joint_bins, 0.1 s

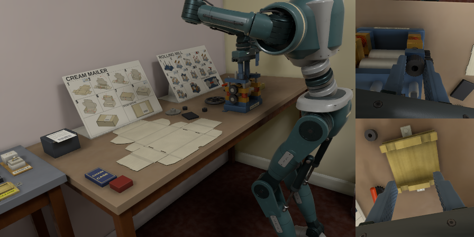R joints 100 62 -108 104 -88 81 -50, 449 -319 162, 0 0 -100, -100 0 0, 54. L joints 110 24 -109 131 -83 71 91, 282 60 180, 0 1 -100, 20 98 1, 25. Torso joints 419. Base. Camera -399 1211 471, 67 -66 -34, -73 -68 -10

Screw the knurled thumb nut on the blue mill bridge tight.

128 128 128 128 128 128 128 125 126 128 130 127 127 130 82 0 128 128 128 128
